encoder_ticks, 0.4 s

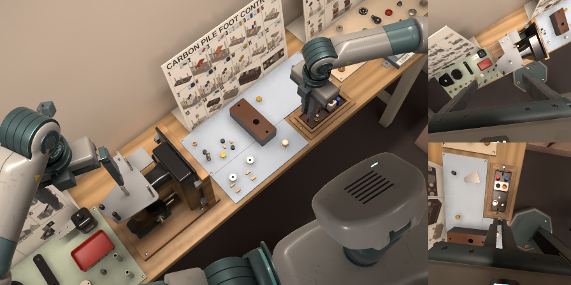R joints 90 37 -89 121 -90 91 -27, 505 -141 109, 0 0 -100, -94 -34 0, 12. L joints 163 74 -123 117 -55 115 -134, 361 451 400, 0 0 -100, 0 -100 0, 128. Torso joints 617. Base. Camera -54 238 1260, 44 -7 -90, -33 -94 -9
3068,2474,1039,3421,1027,3080,1746,12,3901,2885,653,3377,1421,3358,518,128,617,0,0,2048

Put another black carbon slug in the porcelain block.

3050,2584,1036,3379,1009,3074,1594,0,3901,2885,652,3377,1421,3358,518,128,617,0,0,2048
